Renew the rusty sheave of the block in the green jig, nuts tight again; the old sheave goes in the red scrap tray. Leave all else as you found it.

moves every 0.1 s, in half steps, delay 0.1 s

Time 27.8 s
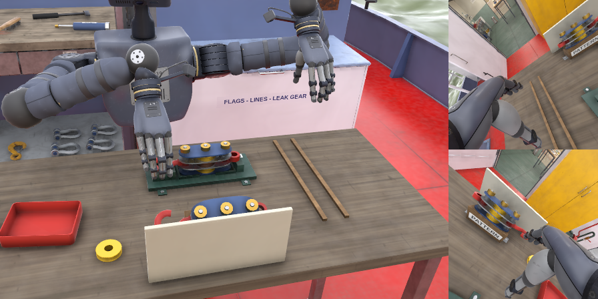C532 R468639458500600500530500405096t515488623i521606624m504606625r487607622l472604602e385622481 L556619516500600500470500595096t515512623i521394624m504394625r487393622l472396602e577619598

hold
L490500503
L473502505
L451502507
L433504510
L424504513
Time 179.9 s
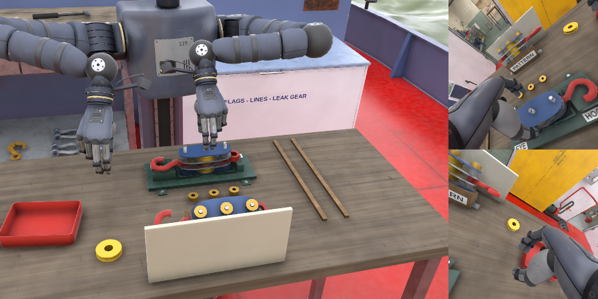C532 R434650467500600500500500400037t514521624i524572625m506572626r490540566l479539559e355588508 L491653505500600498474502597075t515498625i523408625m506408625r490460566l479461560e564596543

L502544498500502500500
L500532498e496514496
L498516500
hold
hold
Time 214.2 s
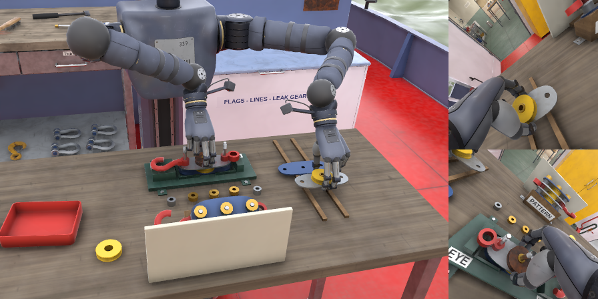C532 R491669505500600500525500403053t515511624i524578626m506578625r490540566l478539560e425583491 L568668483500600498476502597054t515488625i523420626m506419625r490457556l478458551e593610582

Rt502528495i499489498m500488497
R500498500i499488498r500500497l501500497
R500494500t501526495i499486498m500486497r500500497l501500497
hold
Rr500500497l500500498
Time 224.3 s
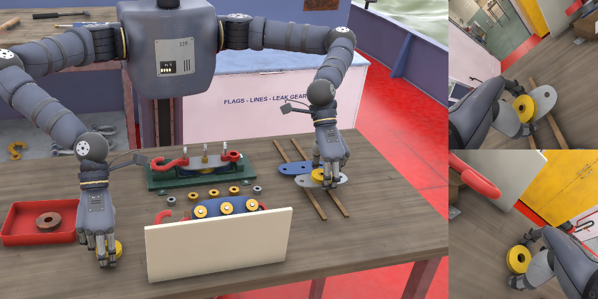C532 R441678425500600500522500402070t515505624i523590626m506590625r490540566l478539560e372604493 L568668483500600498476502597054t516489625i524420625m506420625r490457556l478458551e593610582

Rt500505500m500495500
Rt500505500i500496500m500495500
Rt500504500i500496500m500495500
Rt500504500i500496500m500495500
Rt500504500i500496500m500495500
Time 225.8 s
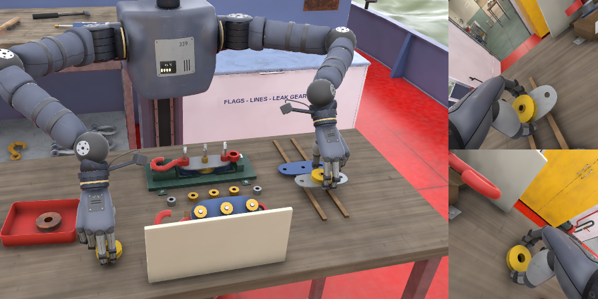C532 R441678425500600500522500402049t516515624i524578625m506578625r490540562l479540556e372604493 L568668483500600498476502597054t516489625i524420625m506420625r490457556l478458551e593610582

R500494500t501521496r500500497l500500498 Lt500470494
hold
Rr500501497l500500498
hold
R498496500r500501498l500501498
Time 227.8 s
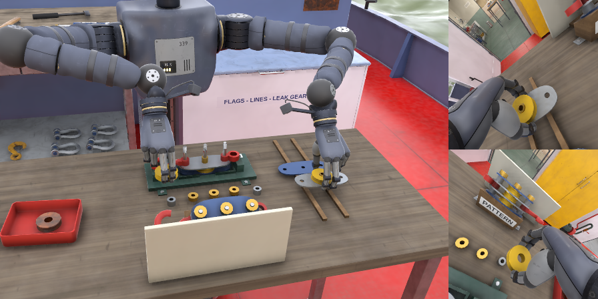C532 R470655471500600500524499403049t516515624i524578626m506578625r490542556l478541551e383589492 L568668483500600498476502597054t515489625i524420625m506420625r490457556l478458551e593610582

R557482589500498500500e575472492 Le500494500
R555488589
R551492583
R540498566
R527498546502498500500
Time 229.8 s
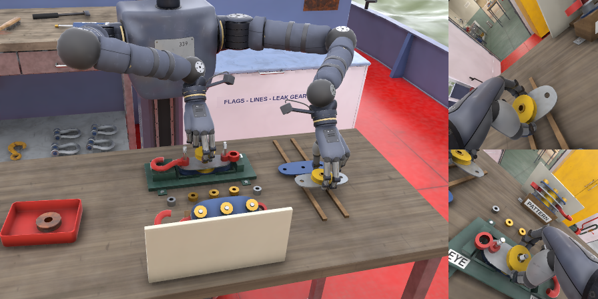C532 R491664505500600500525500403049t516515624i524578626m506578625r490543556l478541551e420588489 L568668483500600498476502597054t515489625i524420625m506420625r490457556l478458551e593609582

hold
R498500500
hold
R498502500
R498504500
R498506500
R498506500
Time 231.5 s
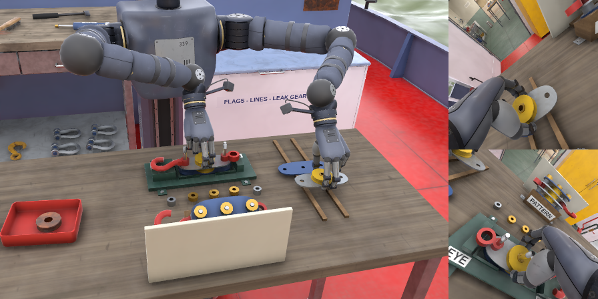C532 R491669504500600500525500403049t516515624i524578626m506578625r490543556l478541551e421591488 L568668483500600498476502597054t515489625i524420625m506420625r490457556l478458551e593609582

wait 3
Rt500511499i499495499m500495499
Rt500501500i500499500m500499500
Rt500499500i500502500m500501500
Rt500498500i500503500m500503500
Rt500497500i500504500m500504500 Lt503469494
R498500500t500494500i500507500m500507500r500499502l500499501
Rt499495500i500505500r500499504l501497503
Rt499497500l501498505
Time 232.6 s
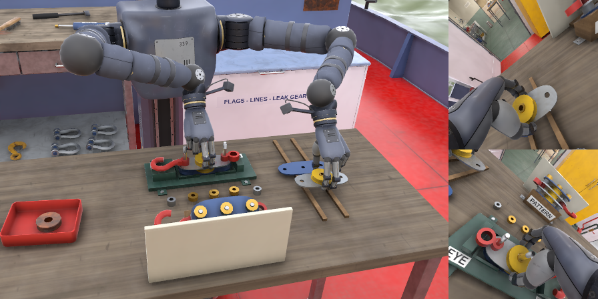C532 R491669504500600500525500403061t516508625i524585626m506584625r490542557l478541552e421591488 L568668483500600498476502597054t516489625i524420625m506420625r490457556l478458551e593609582

Rr500499506l501499503
Rt499500500l500500502
Rr500499504l500501503
Rr500500502l500500504
Rr500500502
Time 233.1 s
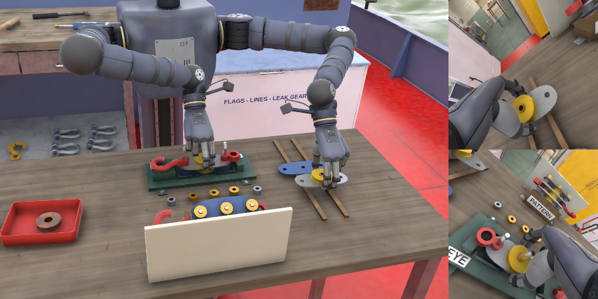C532 R491669504500600500525500403065t515507625i524586626m506586625r490541564l478539557e421591488 L568668483500600498476502597054t516489625i524420625m506420625r490457556l478458551e593609582

hold
R500490502 L494494504
R500474502 L485490509
R498458500 L469480518
R498446500 L450468527
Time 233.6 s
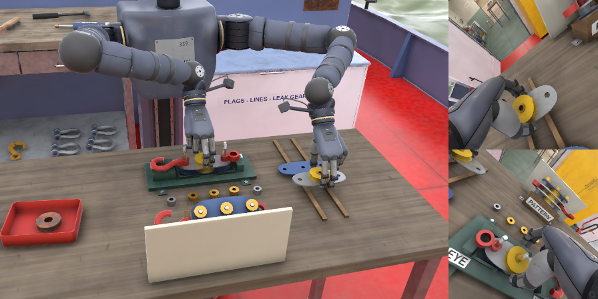C532 R491665504500600500525500403065t515507625i524586626m506586625r490541566l478539559e420589488 L566667484500600498475502597054t516489625i524420625m506420625r490457556l478458551e593609582

R490440495500502500500e477456513 L438458532
R479438487e461460512 L434454536
R455452473500506500500 L432458538500498500500
R430474456500510500500 L430460538
R413492443500512500500 L428466538e493476486
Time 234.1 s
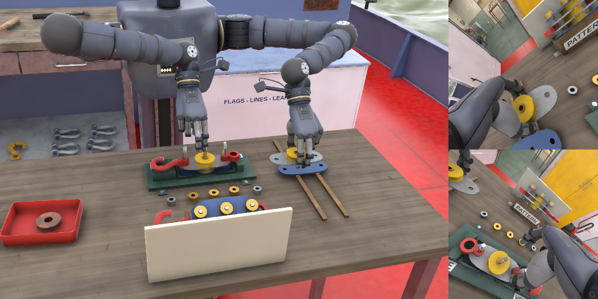C532 R484651500500600500522500402065t515507625i524586626m506586625r490541566l478539559e411581490 L550657493501600498475502597054t516489625i524420625m506420625r490457556l478458551e593606583

R405498438500512500500 L426472540
R405498440500512500500 L425482542
R407496441500512500500 L425490542
R407496439498512502500 L423496542
R407496439498512502500e398518540 L423498542
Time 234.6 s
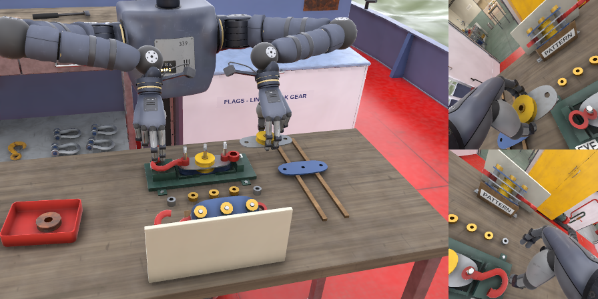C532 R460651484501600500511500401065t515507625i524586626m506586625r490541566l478539559e381585494 L530652504501600498475503597054t516489625i524420625m506420625r490457556l478458551e590601578

R407496441500512500500 L434498536
R409496441500512500500 L448498529e478484463
R423496449500510502500 L467498518t501470494m500514497
R442498463500508502500 L488498507
R467498478
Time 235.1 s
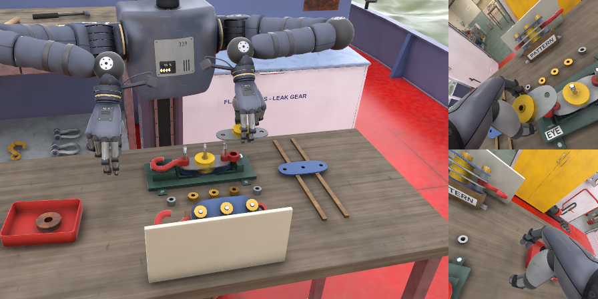C532 R436650469500600501501501400065t515507625i524586626m506586625r490541566l478539559e357592505 L516652512501600498475502597054t516489625i524420625m506420625r490457556l478458551e585598567

R488498491498502500500
hold
hold
hold
L476498495
L453500489
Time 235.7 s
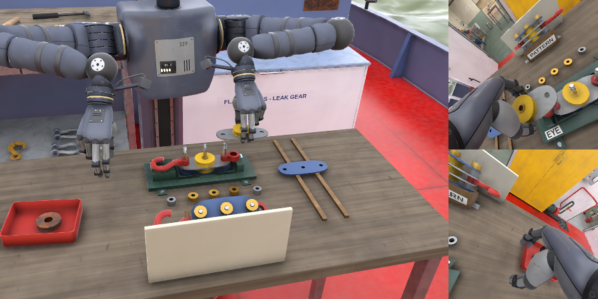C532 R434650467500600500500500400065t515507625i524586626m506586625r490541566l478539559e354594507 L516652512500600498475502597054t515489625i524420625m506420626r490457556l478458551e585598567

L433500482
L425500478e444488427
R498500500 L423498480500502500500e438486430
L427500482e436492436
L443506487e447500451
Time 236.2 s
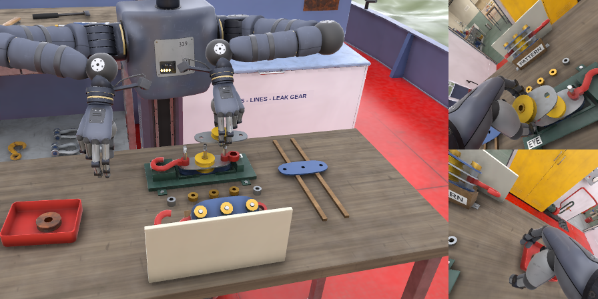C532 R434650467500600500500500400065t515507625i524586626m506586625r490541566l478539559e354594507 L500652507501600498475502597054t515489625i524420625m506420626r490457556l478458551e572596550

L463514490
L482518495
L496520500
L500518502
L500514502
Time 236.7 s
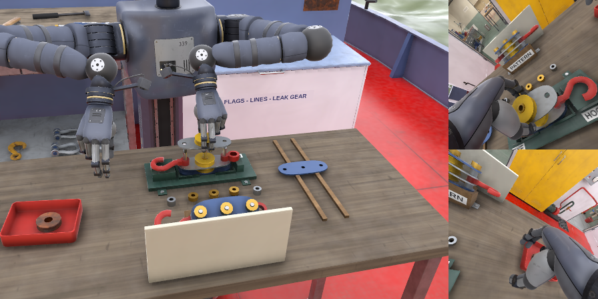C532 R434650467500600500500500400065t515507625i524586626m506586625r490541566l478539559e354593507 L491656505501600498476502597054t515489625i524420625m506420626r490457556l478458551e564598542

L500506500
hold
hold
hold
hold
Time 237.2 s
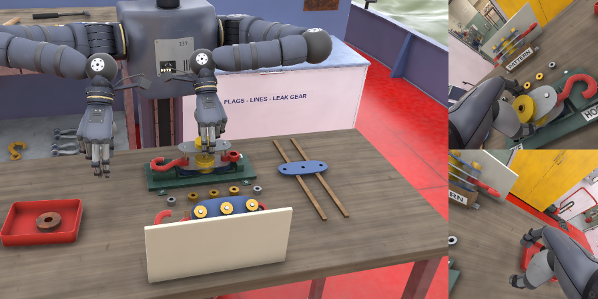C532 R434650467500600500500500400065t515507625i524586626m506586625r490541566l478539559e354593507 L491658505500600498476502597054t515489625i524420625m506420626r490457556l478458551e564600542

L500510502
L500518502
L498514500
L496504498
L498500498t503470494i498516497m500515496
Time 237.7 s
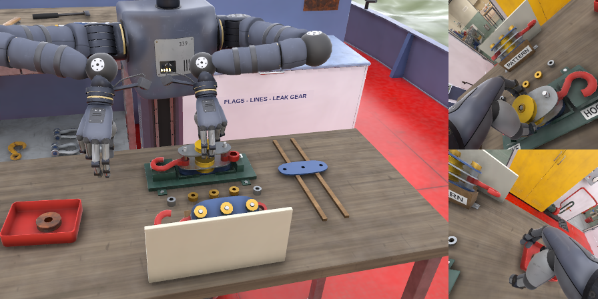C532 R434650467500600500500500400065t515507625i524586626m506586625r490541566l478539559e354593507 L491661505500600498476502597054t515489625i524420625m506420626r490457556l478458551e564601541

L500500498
L504498500
L504498502
L502498504
L500500506
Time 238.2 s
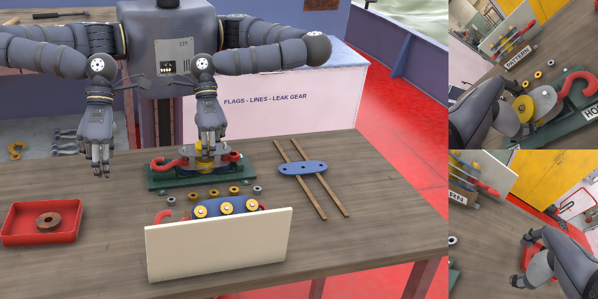C532 R434650467500600500500500400065t515507625i524586626m506586625r490541566l478539559e354593507 L491662504500600498476502597054t515489625i523420625m507420625r490457556l478458551e564602542

L498500504
L496500504
L498504502
L500506500
L500506500
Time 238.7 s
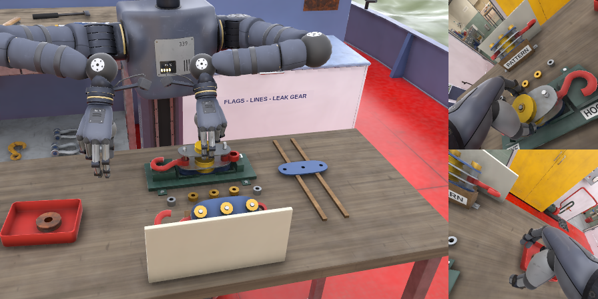C532 R434650467500600500500500400065t515507625i524586626m506586625r490541566l478539559e354593507 L491662505500600498476502597054t515489625i523420625m507420625r490457556l478458551e564602541

hold
hold
hold
L500506502
L500514502
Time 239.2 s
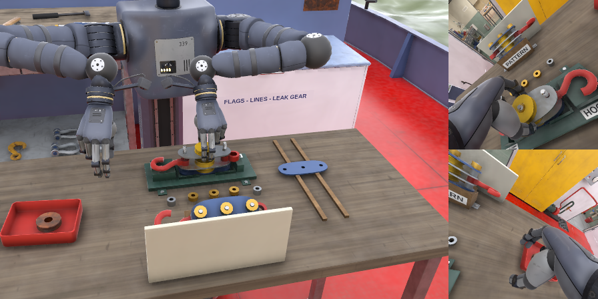C532 R434650467500600500500500400065t515507625i524586626m506586625r490541566l478539559e354593507 L491663505500600498476502597054t515489625i523420625m507420625r490457556l478458551e564603541

L500516500e498504498
L500512500e496502498
Le500500500
L500500502
hold
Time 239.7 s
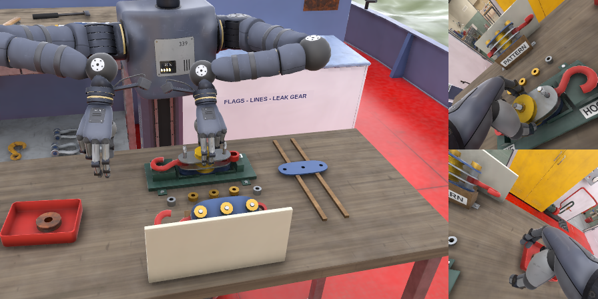C532 R434650467500600500500500400065t515507625i524586626m506586625r490541566l478539559e354594507 L491667505500600498476502597054t515489625i523420625m507420625r490457556l478458551e564604541

hold
hold
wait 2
L500500502
hold
hold
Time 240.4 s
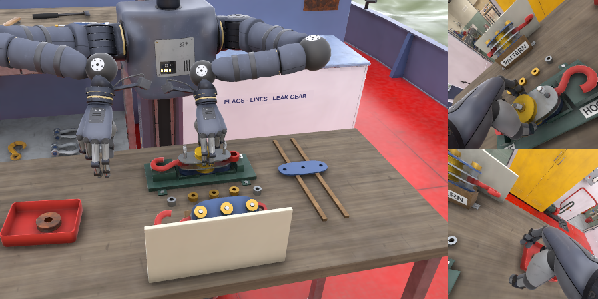C532 R434650467500600500500500400065t515507625i524586626m506586625r490541566l478539559e354594507 L491667505500600498476502597054t515489625i523420625m507420625r490457556l478458551e564604541

L500500502t502477497i499512499m499511498
Lt501492500i500504500m500504500
Lt500501500i500499500m500499500
Lt500502500i500498500m500498500
Lt500503500i500497500m500497500
L500500500t500504500i500496500m500496500
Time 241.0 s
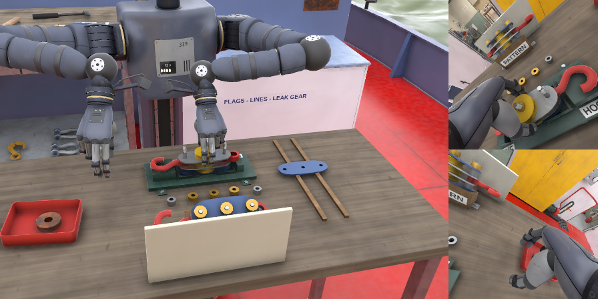C532 R434650467500600500500500400065t515507625i524586626m506586625r490541566l478539559e354594507 L491667505500600498476502597058t515491625i523418625m507417626r490457556l478458551e564604541

Lt500505500i500494500m500494500r500501502l501502502
Lt500503500i500496500m500496500r500502506l500501503
L500498500t500501500r500501504l501502506
L500488500r500501503l500501504
L500474500t500499500r500500502
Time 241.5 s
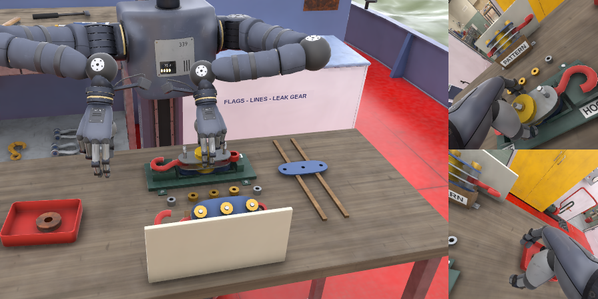C532 R434650467500600500500500400065t515507625i524586626m506586625r490541566l478539559e354594507 L491667505500600498476502597069t515495625i523412625m507412626r490459561l478460554e564604541

L500460500l500500502
L502452500502500500500r500500502
L512446493r500500502
L527448484r500500502l500500502e523468525
L550466469r500500502e536480536
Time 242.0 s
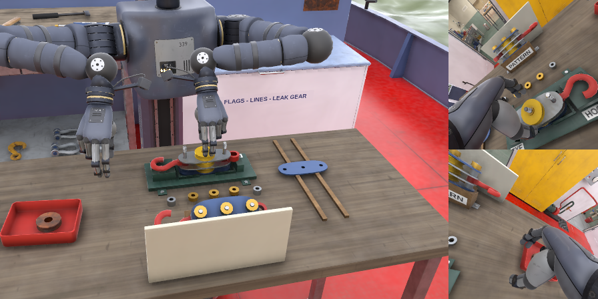C532 R434650467500600500500500400065t515507625i524586626m506586625r490541566l478539559e354594507 L492656504500600499476501597068t515495625i523412625m507412626r490459564l478460558e565599543

L571488456e549500545
L583504449r500501501l501500500e549514547
L585514447e542518542
L579532450
L571552454500500500500
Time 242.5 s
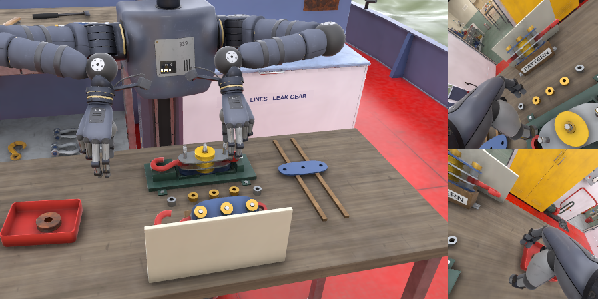C532 R434650467500600500500500400065t515507625i524586626m506586625r490541566l478539559e354594507 L510653493500600499476501597068t515495625i523412625m507412626r490460566l479461559e576598554

L564564460
L558562465500498500500
L539552476
L521540487
L506522496
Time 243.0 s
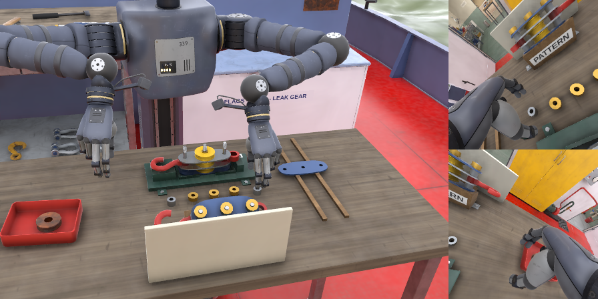C532 R434650467500600500500500400065t515507625i524586626m506586625r490541566l478539559e354594507 L526668483500600500475500597068t515495625i523412625m507412626r490460566l479461559e581608559

L502508500500500500500
L500500500
hold
hold
hold
L500514500t500493500i500508500m500509500e496500496
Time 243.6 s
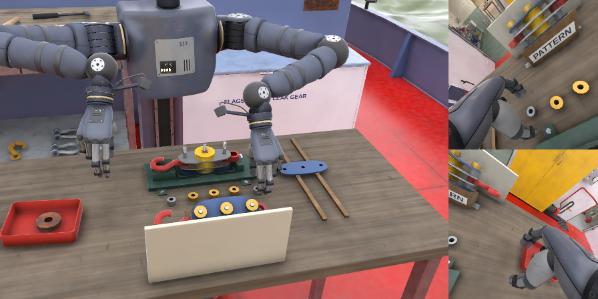C532 R434650467500600500500500400065t515507625i524586626m506586625r490541566l478539559e354594507 L527671482500600500475500597068t515495625i523412625m507412626r490460566l479461559e581610559

L500528500t500489500i500512500m500512500
L500530500t500490500i500512500m500512500
L500526500t500490500i500510500
L500516502t500492500i500505500m500506500
Lt500497500i500503500
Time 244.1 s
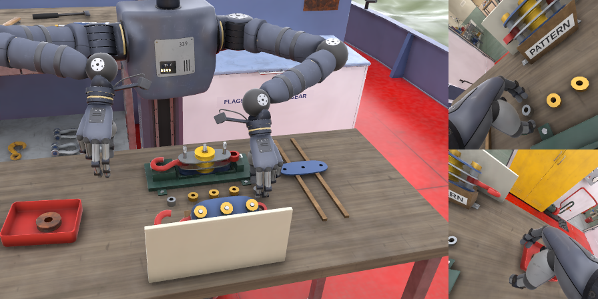C532 R434650467500600500500500400065t515507625i524586626m506586625r490541566l478539559e354594507 L527677482500600500475500597043t515483625i523425625m507425626r490460566l479461559e581612558

Lt500501500m500502500
Lt500494498i500505499m499504498r500500499
Lt500495500i500504500m500505500r500500501
Lt500495500i500504500m500505500r500500501
Lt500497500i500503500m500504500
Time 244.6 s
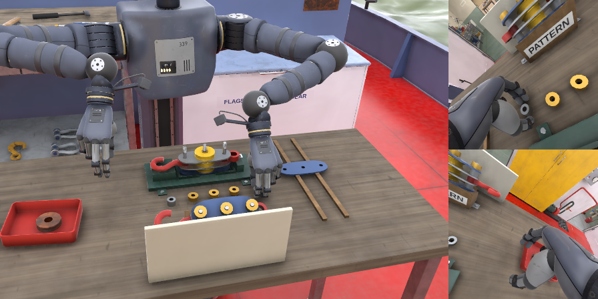C532 R434650467500600500500500400065t515507625i524586626m506586625r490541566l478539559e354594507 L526677482500600500475500597030t515476624i523431625m506431625r490460565l479461559e581612558

Lt500496500i500505500m500505500
Lt500496500m500505500
Lt500496500i500504500m500505500
Lt500496500i500505500m500505500
Lt500501500m500501500
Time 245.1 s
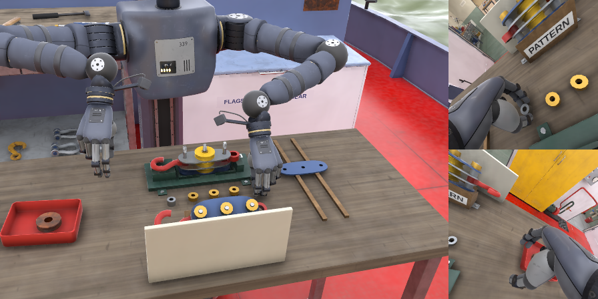C532 R434650467500600500500500400065t515507625i524586626m506586625r490541566l478539559e354594507 L526677482500600500475500597018t515471624i523437625m506438625r490460566l479461559e581612558

Li500505500
Li500505500
Li500505500
Lt500495499i500501499m500502499r500500499
Lt500491498i499501499m500504499r500500497l500500498
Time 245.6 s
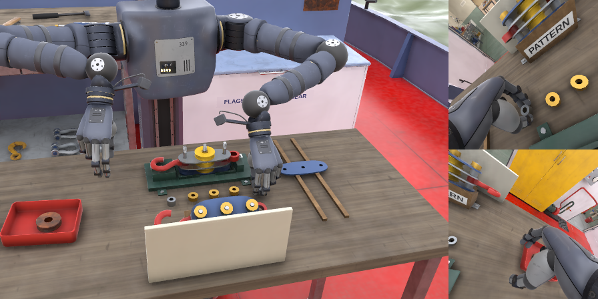C532 R434650467500600500500500400065t515507625i524586626m506586625r490541566l478539559e354594507 L527677482500600500475500597017t515473625i524443626m506439626r490460566l479461559e581612558

Lt500492498i499499499m500503499
Li499502499r500500497l500500497
L500496500t500493498m500504498r500500497
L500492500i500504499r500500497l501500498
Lr500500497l501499498
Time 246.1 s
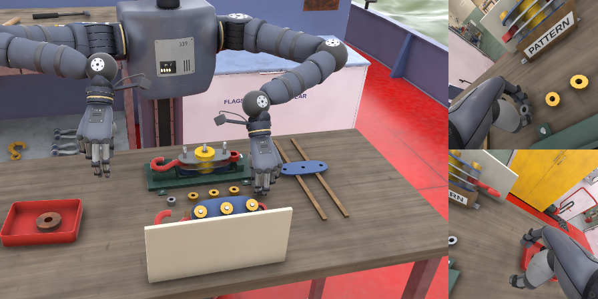C532 R434650467500600500500500400065t515507625i524586626m506586625r490541566l478539559e354594507 L526677482500600500475500597014t515470624i523442625m507439625r490460562l479460556e581612558

Lr500500497l500499498
hold
Li499502499r500499498l500500498
L500496500
L500484500
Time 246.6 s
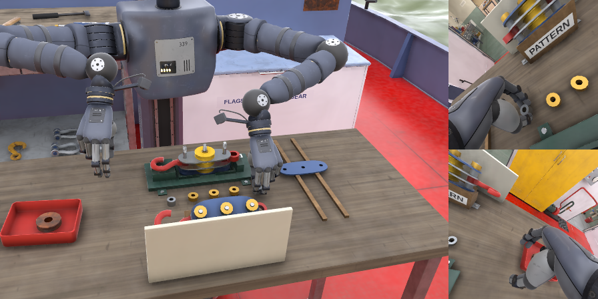C532 R434650467500600500500500400065t515507625i524586626m506586625r490541566l478539559e354594507 L526676482500600500475500597014t515470624i524443625m507440625r491460559l479459553e581612558

L500468502r499499499l500499499
L494448508
L487434517e502462506
L474432533t501493499i500503499m499505498r500499499e502460506
L463434548e498462504
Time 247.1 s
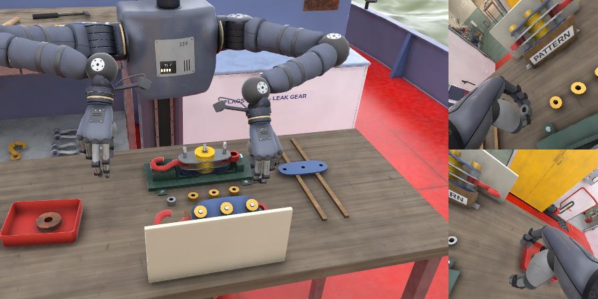C532 R434650467500600500500500400065t515507625i524586626m506586625r490541566l478539559e354594507 L525666484500600500475500597014t515470624i523442625m507440625r490459557l478459552e582607559

L455440557e496464502
L452450561t500491498r500499499l500500499e492468498
L450466563t500490497i499504499m500505498e488474491
L450484563t500489497m500506498
L461494550t500491498m500505498
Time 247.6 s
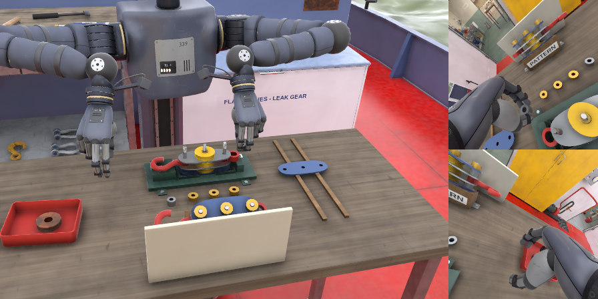C532 R434650467500600500500500400065t515507625i524586626m506586625r490541566l478539559e354594507 L514652499500600500475500597014t516470624i524443625m506440625r490457556l478459551e580598559

L474498535t500491497m500506497
L487500517t499494498i499503499m500505498
L496500506
hold
Lt500492498i500502499
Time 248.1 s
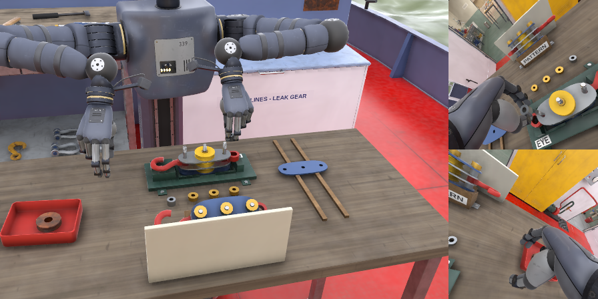C532 R434650467500600500500500400065t515507625i524586626m506586625r490541566l478539559e354594507 L507651507500600500475500597014t515470624i523443625m506440625r490457556l478459551e578597557

L498500500
L488502503
L478506505
L480512503
L492516502
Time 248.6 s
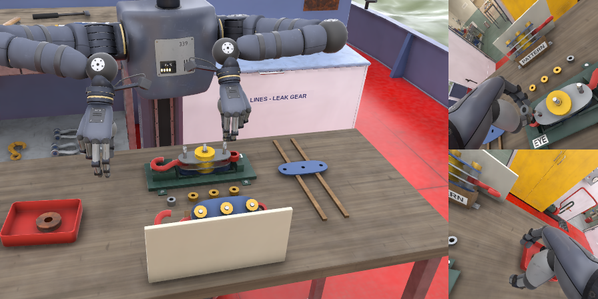C532 R434650467500600500500500400065t515507625i524586626m506586625r490541566l478539559e354594507 L505652507500600500475500597014t515470624i524443625m507440625r490457556l478459551e577597555

L498516502
L500512502
L500508500
hold
L500500500
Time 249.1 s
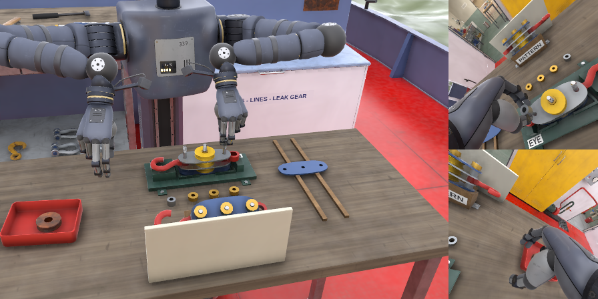C532 R434650467500600500500500400065t515507625i524586626m506586625r490541566l478539559e354594507 L504655508500600500475500597014t515470624i524443625m507440625r490457556l478459551e576599553

hold
hold
L500508500
L500518500
L500522500
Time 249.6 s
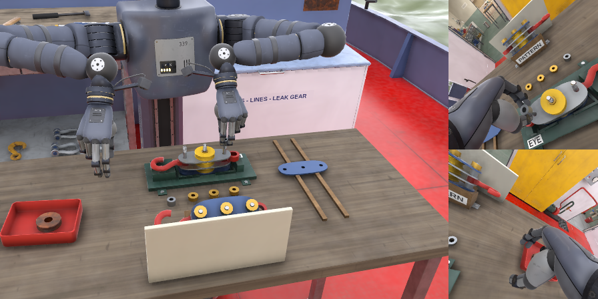C532 R434650467500600500500500400065t515507625i524586626m506586625r490541566l478539559e354594507 L504656508500600500475500597014t515470624i524443625m507440625r490457556l478459551e576599553

L500518500e500506498
Le496498498
hold
L500500500
hold
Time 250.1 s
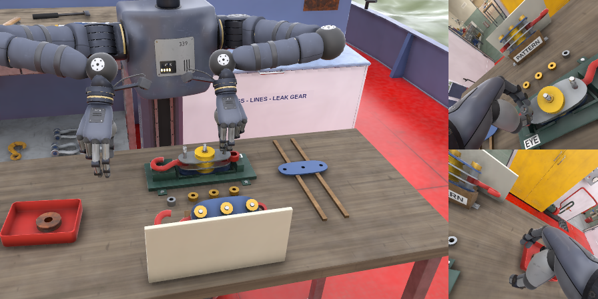C532 R434650467500600500500500400065t515507625i524586626m506586625r490541566l478539559e354593507 L504660508500600500475500597014t515470624i524443625m507440625r490457556l478459551e576600553

L500502500
L500512500
L500522500
L500518500
hold
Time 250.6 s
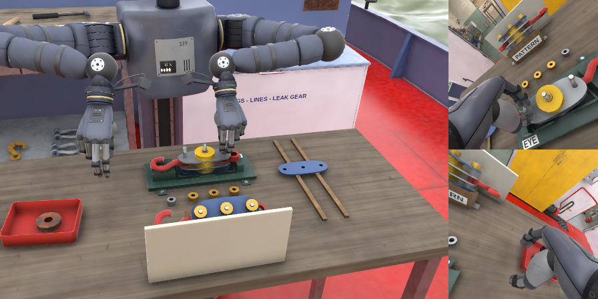C532 R434650467500600500500500400065t515507625i524586626m506586625r490541566l478539559e354593507 L504662508500600500475500597014t515470624i524443625m507440625r490457556l478459551e576602552

L500500502
L500500502
Rt500503500i500497500m500496500 Lt501495499i500501500m500504498
Rt500511500i500489500m500488500 Lt500498500m500501500
Rt500511500i500489500m500488500 Lt500501500i500499500m500499500
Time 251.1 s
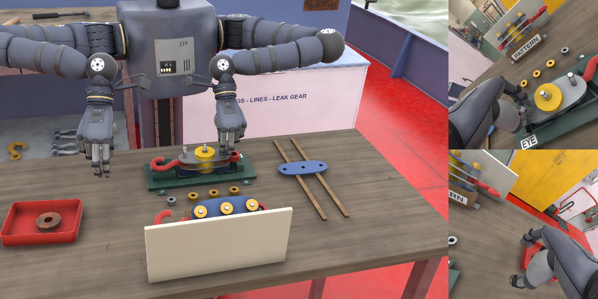C532 R434650467500600500500500400064t515507625i524586626m506586625r490541566l478539559e354593507 L504663508500600500475500597014t515470624i524443625m507440625r490457556l478459551e576603552

Rt500510500i500489500m500490500 Lt500502500i500498500m500498500
Rt500503500m500495500 Lt500503500i500496500m500496500
Rt500503500 Lt500504500i500495500m500496500
Rt500503500 Lt500511500i500485500m500487500r500502504l500500503
Rt500505499i500497499m500497499 Lt500518500i500478500m500480500r500501504l500501503
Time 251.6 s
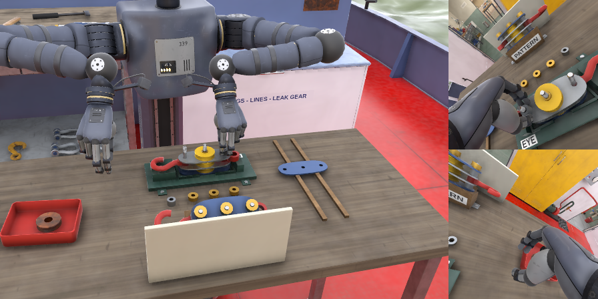C532 R434650467500600500500500400038t515519625i524572626m506572625r490541566l478539559e354593507 L504663508500600500475500597022t516474624i524439625m507436625r490457556l478459551e576603552

Rt500502500i500500499m500499500 Lt500524500i500473500m500475500r500502507l501502506
Ri500501500 Lt500516500l501501503
Rm500501500 Lr500500504l500500503
Rm500501500 Lr500500502l500500502
Lr500500502
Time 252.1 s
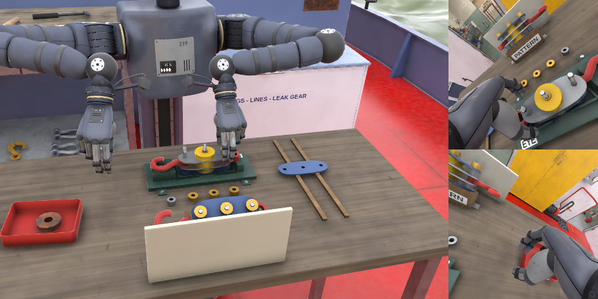C532 R434650467500600500500500400034t515522625i524572625m506571625r490541566l478539559e354593507 L504663508500600500475500597074t515498625i524409625m507409625r490460564l478460557e576603552

hold
R504502500 Lr500500501l500500501
R522510501500496500500
R542518502500492500500 L500496500
R568530502500488500500 L502480500
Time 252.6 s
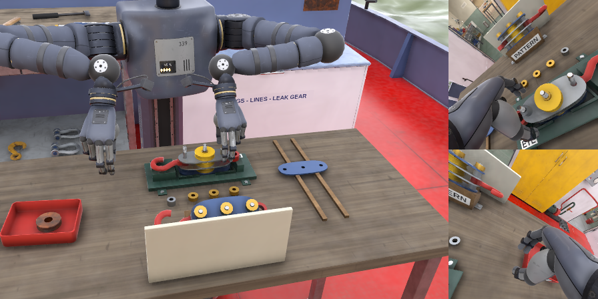C532 R437651467500600500502500400035t515522625i524572625m506571625r490541566l478539559e355593506 L504663508500600500475500597076t515499624i524408625m507408625r490460566l478460559e576603552

R588538501500484500500 L504462500l501501501
R596544504500484500500e587492449 L514450499
R596544506500484500500 L530450500498500500500
R592544505500482500500 L556466503
R586546505500482498500 L580486505e555500581
